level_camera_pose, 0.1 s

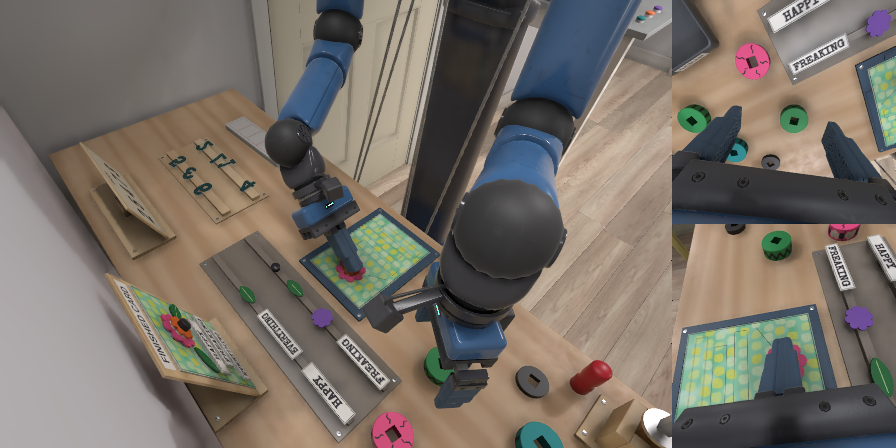R 42 521 380, 48 68 -55, -75 -1 -66, 0. L 133 437 189, -1 100 -1, -6 1 100, 94. Camera 556, 2 74 67, 100 -3 0
R510630345548568445425499434000 L533609297499600499494501600094

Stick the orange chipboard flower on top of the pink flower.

R510630346548570446425500434000 L533609297500600499494501600094
